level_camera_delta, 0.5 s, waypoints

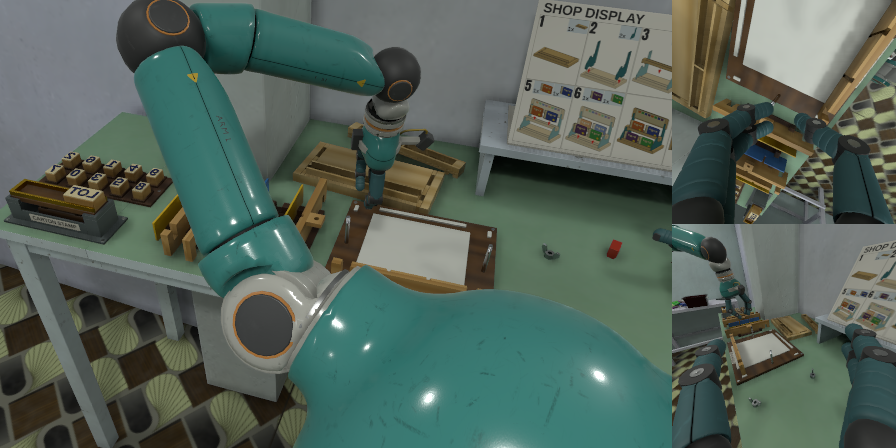R 505 443 595, -71 7 70, 70 1 72, 126, tips 0 -75 146, 12 74 147, -12 74 147. L 78 530 741, -5 98 21, 7 21 -97, 22, tips 0 20 145, 12 -19 146, -12 -19 147. Base. Camera 691, 3 63 78, 100 -5 0

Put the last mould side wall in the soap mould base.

R500500500 L338452595512432490499t500500500i500500500m500500500 B500500500
